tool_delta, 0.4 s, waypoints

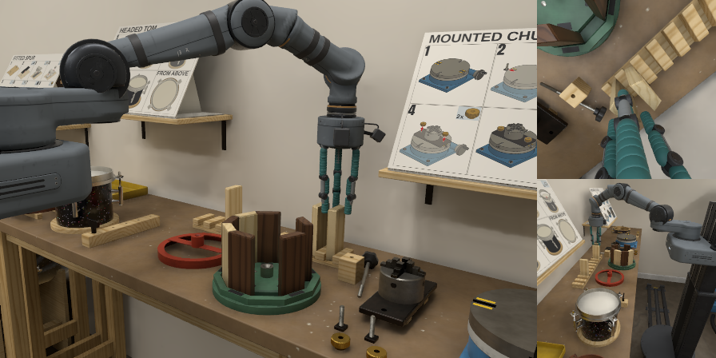R 156 282 997, -1 100 -1, -80 0 60, 42. Base. Camera 414, 0 22 98, 100 -1 0

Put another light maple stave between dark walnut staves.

R500500516500500500476 B500501500
